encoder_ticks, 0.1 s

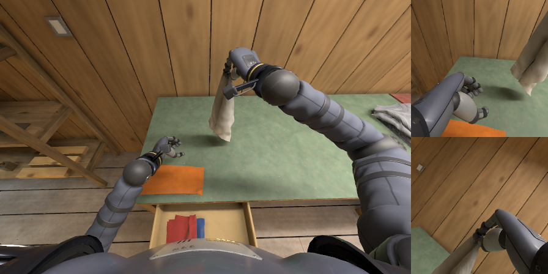R joints 67 41 -55 126 18 -66 58, 583 -73 1222, 67 23 -71, 67 24 71, 0, tips 15 39 125, 21 47 125, 8 47 126, -12 47 122, -28 49 109. L joints -5 23 -21 138 3 -68 70, 446 109 964, 33 -57 -75, -91 -39 -10, 34, tips 15 -22 124, 21 -71 125, 4 -71 126, -13 -72 122, -28 -74 109. Torso joints 750. Base. Head 0 52. Camera 125 1 1454, 62 0 -79, 0 -100 0
2805,2515,1418,3480,2253,1293,2707,0,15,39,125,21,47,125,8,47,126,-12,47,122,-28,49,109,1985,2308,1812,3617,2084,1277,2847,34,15,-22,124,21,-71,125,4,-71,126,-13,-72,122,-28,-74,109,750,0,0,2048,2048,2639

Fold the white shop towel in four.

2803,2556,1428,3464,2330,1402,2659,0,20,75,106,19,30,116,5,37,120,-12,47,122,-28,49,109,1991,2320,1826,3610,2128,1302,2844,34,15,-22,124,21,-72,125,4,-71,125,-13,-72,122,-27,-73,109,750,0,0,2048,2048,2639
